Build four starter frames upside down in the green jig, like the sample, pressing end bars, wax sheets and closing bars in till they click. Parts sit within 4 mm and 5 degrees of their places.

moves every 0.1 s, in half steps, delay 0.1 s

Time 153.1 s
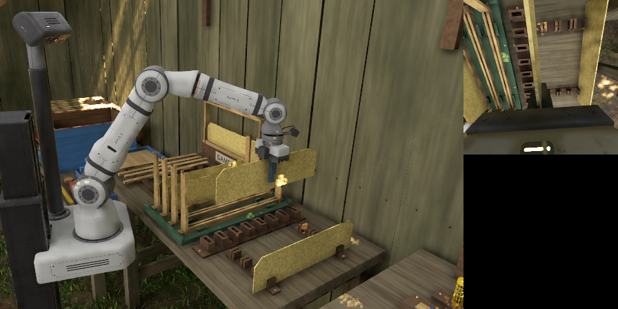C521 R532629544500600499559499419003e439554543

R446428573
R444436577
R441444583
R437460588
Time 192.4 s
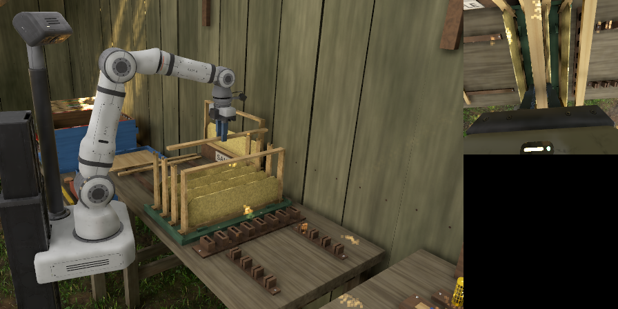C521 R497618594500600500559500419022e415545553

R521530473503500494500
R507524491
hold
R500502500
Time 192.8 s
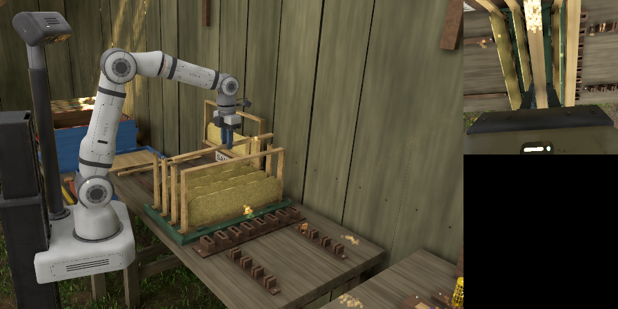C521 R500623591503600502559500419022e415545552

hold
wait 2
R500500500
R500508500
R498516498
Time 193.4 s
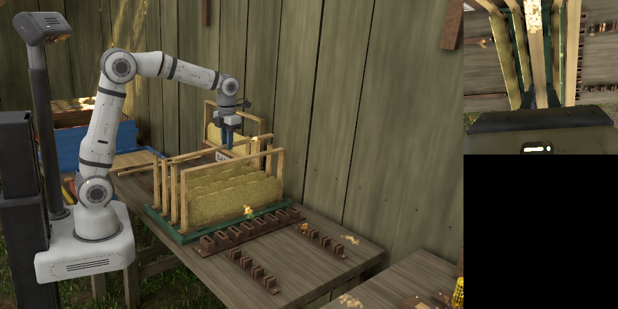C521 R500623591503600502559500419022e415545552

R498520498
R498516498
R496510496
R493506495
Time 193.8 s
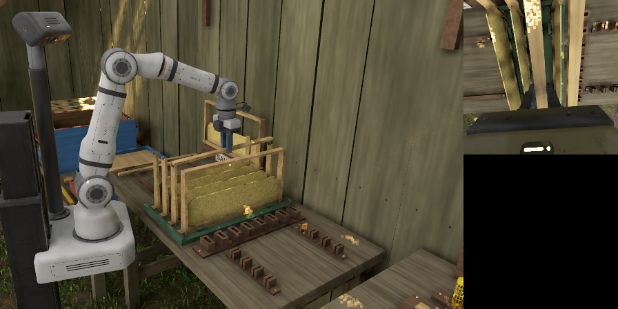C521 R499627590503600502559500419022e416545552

R494508497498500500500
R496512498496500502500
R500514500496500504500
R500512500498500504500
